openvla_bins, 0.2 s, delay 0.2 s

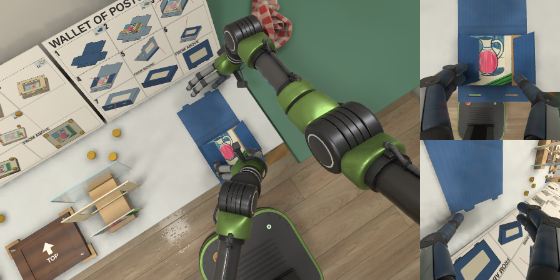R -16 -158 936, -61 49 63, -59 25 -77, 94, tips 0 -56 146, 12 55 147, -12 56 147. L 71 53 914, -25 -21 95, 89 -43 14, 83, tips 0 51 146, 12 -48 147, -12 -52 146. Base. Camera 944, 0 -19 -98

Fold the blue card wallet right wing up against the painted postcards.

129 129 125 128 128 128 192 128 128 128 128 128 128 128 128 128 128 128 128 128 128 128 152 128 132 129 128 125 128 128 125 128 128 128 128
